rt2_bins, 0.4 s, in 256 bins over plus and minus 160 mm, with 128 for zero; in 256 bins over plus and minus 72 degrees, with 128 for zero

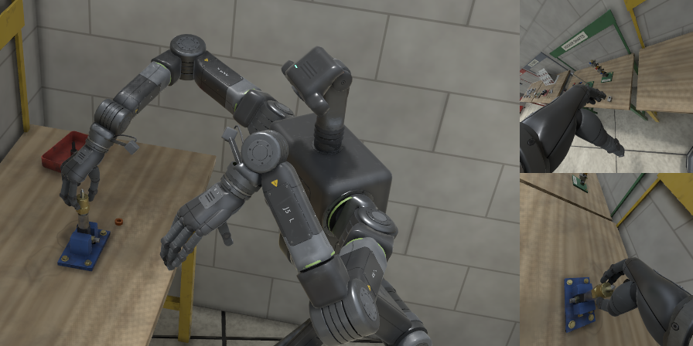R 480 -320 163, 0 0 -100, 95 33 0, 28, tips 15 25 125, 24 68 126, 7 68 126, -10 40 66, -22 39 60. L 418 244 458, 0 0 -100, -100 0 0, 96, tips 15 12 123, 21 -106 124, 4 -106 125, -13 -107 122, -28 -104 102. Base. Camera 852 1203 1381, -40 -71 -58, -90 43 10

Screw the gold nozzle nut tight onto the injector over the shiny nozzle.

0 128 128 128 128 128 105 232 129 131 127 127 126 127 127 126 127 128 128 128 128 128 128 128 128 128 128 128 128 0 128 128 128 128 128 128 128 128 128 128 128 128 128 128 128 128 128 128
